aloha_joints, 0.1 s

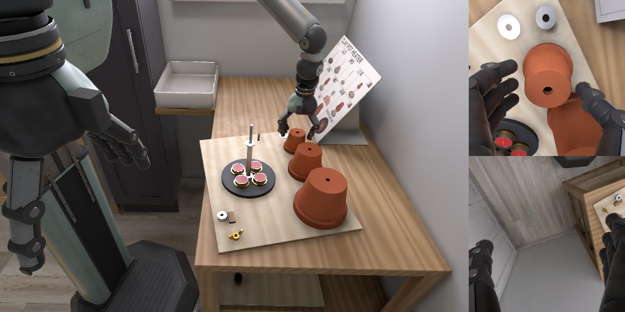R joints 149 57 -126 135 -80 32 72, 375 -279 409, 0 0 -100, 0 100 0, 126, tips 0 -75 145, 23 74 147, 0 74 147, -23 74 147. L joints 89 47 -123 77 -57 7 -65, 559 399 80, 0 0 -100, 99 -13 0, 68, tips 0 44 145, 23 -42 147, 0 -42 146, -23 -42 147. Torso joints 907. Base. Camera 587 -430 642, -22 73 -64, 95 30 1
[1.557, 0.822, -2.154, 1.338, -0.986, 0.119, -1.142, 0.54, 0.000, 0.044, 0.145, 0.023, -0.042, 0.147, 0.000, -0.042, 0.146, -0.023, -0.042, 0.147, 2.598, 0.988, -2.205, 2.363, -1.398, 0.552, 1.248, 1.00, 0.000, -0.075, 0.145, 0.023, 0.074, 0.147, 0.000, 0.074, 0.147, -0.023, 0.074, 0.147, 0.907, 0.000, 0.000, 0.000]

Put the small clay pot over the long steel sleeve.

[1.545, 0.816, -2.154, 1.328, -0.978, 0.118, -1.144, 0.40, 0.000, 0.034, 0.145, 0.023, -0.032, 0.147, 0.000, -0.032, 0.146, -0.023, -0.032, 0.147, 2.598, 0.988, -2.205, 2.362, -1.398, 0.552, 1.248, 1.00, 0.000, -0.075, 0.145, 0.023, 0.074, 0.147, 0.000, 0.074, 0.147, -0.023, 0.074, 0.147, 0.907, 0.000, 0.000, 0.000]
